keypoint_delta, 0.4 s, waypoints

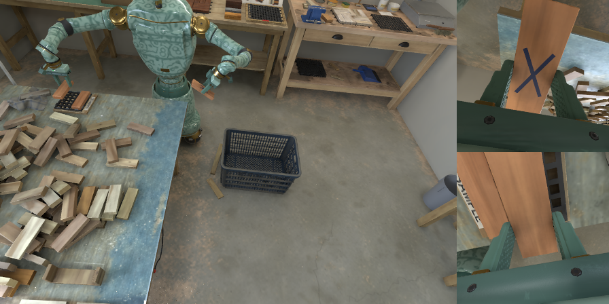R -839 938 1167, 0 100 0, -100 0 4, 46. L -53 869 1137, -59 81 2, -3 1 -100, 46. Base. Camera 1788, 7 78 62, 100 -10 0

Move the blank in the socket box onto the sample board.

R471540503488500500508499499 L500500500501500510500500490
